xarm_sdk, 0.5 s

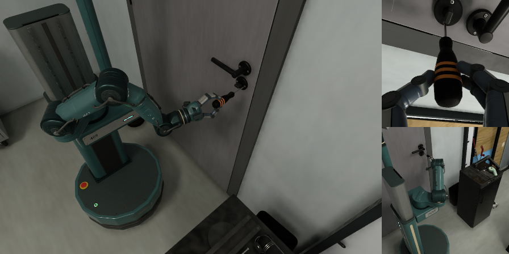R 404 377 946, 29 95 11, -37 0 93, 22, tips 0 -17 120, 10 19 123, -10 21 123. Camera 839 -127 1594, -49 41 -77, 64 76 0
arm.set_servo_cartesian([404.0, 376.9, 946.0, 83.1, 20.9, 160.6])
arm.set_gripper_position(178)
arm.move_thumb(0.0, -17.0, 119.9)
arm.move_index(9.7, 18.7, 123.0)
arm.move_middle(-9.7, 20.5, 122.8)

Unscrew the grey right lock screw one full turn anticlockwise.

arm.set_servo_cartesian([403.4, 381.6, 944.1, 72.7, 42.1, 154.9])
arm.set_gripper_position(56)
arm.move_thumb(0.0, 4.2, 111.3)
arm.move_index(9.7, -0.3, 115.3)
arm.move_middle(-9.7, -0.7, 115.0)
